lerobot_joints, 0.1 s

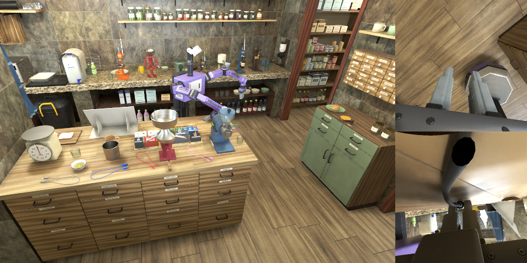R joints 99 9 48 69 69 148 132, 426 -168 18, -69 -48 -55, 57 -82 0, 11. L joints 131 81 48 104 -54 -102 -124, 464 442 80, 4 0 -100, 7 -100 0, 27. Torso joints 759. Base. Camera 1707 -1730 1128, -56 63 -53, 74 67 1
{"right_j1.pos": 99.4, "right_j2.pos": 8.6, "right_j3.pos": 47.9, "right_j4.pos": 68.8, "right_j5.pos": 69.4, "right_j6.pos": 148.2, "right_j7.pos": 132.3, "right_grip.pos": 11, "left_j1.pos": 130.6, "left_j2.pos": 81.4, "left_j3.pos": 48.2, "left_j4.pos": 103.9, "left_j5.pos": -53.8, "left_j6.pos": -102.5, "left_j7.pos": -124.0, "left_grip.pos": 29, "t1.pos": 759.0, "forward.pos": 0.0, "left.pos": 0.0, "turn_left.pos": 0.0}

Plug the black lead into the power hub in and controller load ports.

{"right_j1.pos": 99.2, "right_j2.pos": 8.8, "right_j3.pos": 48.0, "right_j4.pos": 69.0, "right_j5.pos": 69.4, "right_j6.pos": 147.9, "right_j7.pos": 132.6, "right_grip.pos": 0, "left_j1.pos": 130.6, "left_j2.pos": 81.3, "left_j3.pos": 48.2, "left_j4.pos": 103.8, "left_j5.pos": -53.7, "left_j6.pos": -102.5, "left_j7.pos": -124.0, "left_grip.pos": 29, "t1.pos": 758.7, "forward.pos": 0.0, "left.pos": 0.0, "turn_left.pos": 0.0}
